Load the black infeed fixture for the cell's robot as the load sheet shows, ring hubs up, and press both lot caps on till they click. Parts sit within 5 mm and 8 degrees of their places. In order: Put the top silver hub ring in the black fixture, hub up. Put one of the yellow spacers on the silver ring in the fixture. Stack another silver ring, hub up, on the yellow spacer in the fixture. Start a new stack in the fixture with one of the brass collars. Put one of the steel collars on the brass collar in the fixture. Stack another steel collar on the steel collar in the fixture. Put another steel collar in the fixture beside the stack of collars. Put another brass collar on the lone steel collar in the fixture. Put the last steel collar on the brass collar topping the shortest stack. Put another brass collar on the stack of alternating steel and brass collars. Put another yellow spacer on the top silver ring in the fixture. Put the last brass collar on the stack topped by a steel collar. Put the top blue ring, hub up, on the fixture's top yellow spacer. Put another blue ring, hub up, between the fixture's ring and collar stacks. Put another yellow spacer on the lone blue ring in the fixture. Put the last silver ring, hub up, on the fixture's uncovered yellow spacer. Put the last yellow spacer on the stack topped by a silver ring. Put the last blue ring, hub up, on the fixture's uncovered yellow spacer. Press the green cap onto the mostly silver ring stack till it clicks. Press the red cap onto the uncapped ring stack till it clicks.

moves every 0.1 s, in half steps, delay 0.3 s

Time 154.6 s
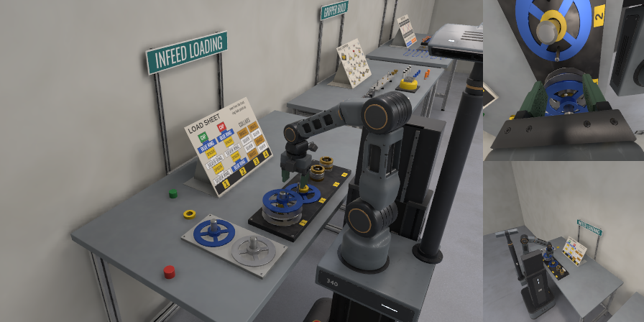C528 R540673534500600500582500443061e589585478

R429520389
R429526391
R430532394500500500500
R433536398
R442536408
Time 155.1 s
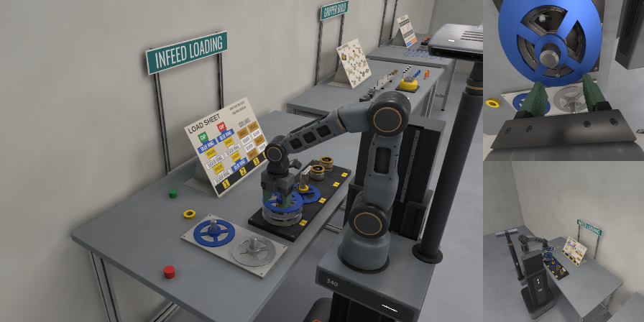C528 R522676506500600500582500443061e589585477

R451532424
R465524447
R476516465
R487508481
hold
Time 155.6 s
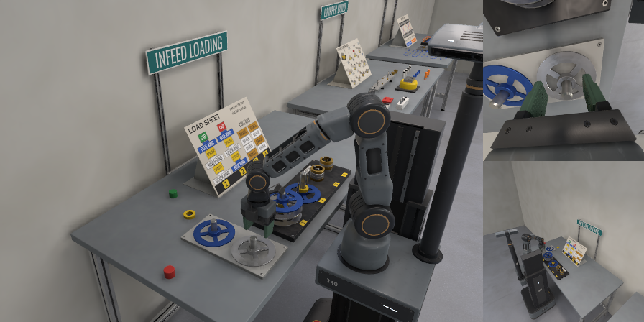C528 R506684482500600501582500443061e575586478

hold
hold
hold
R500522500
R500542498
R498550498
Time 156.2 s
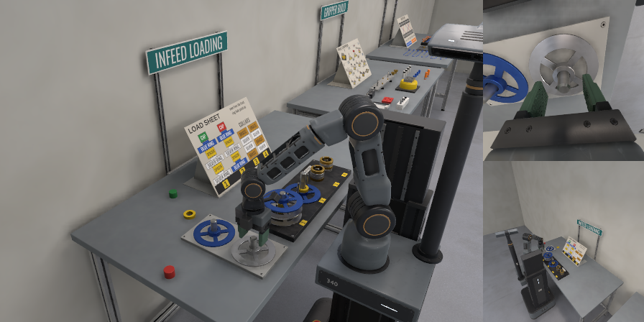C528 R503686477500600500582500443061e571587477

R500542498
R500526498
R500510500
hold
R500500500500500500469
